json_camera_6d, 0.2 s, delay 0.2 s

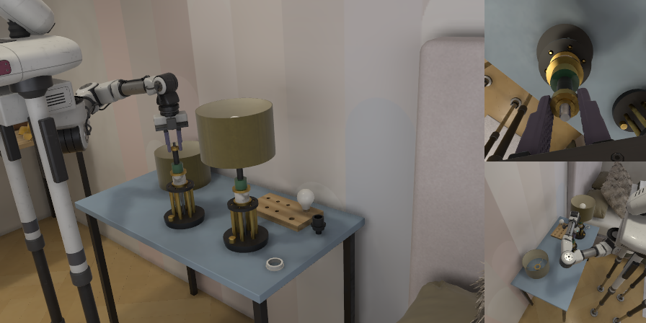R -234 -48 1659, 9 93 35, 97 -16 17, 27. Base. Camera 802, -8 -93 -35
{"arm": {"position": [-0.234, -0.048, 1.659], "rotation": [-0.215, -0.328, 0.920, 0.973, -0.157, 0.172], "gripper": 0.027}, "base": [0.000, 0.000, 0.000]}

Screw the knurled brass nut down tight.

{"arm": {"position": [-0.234, -0.049, 1.660], "rotation": [0.613, -0.328, 0.719, 0.785, 0.153, -0.600], "gripper": 0.000}, "base": [0.000, 0.000, 0.000]}
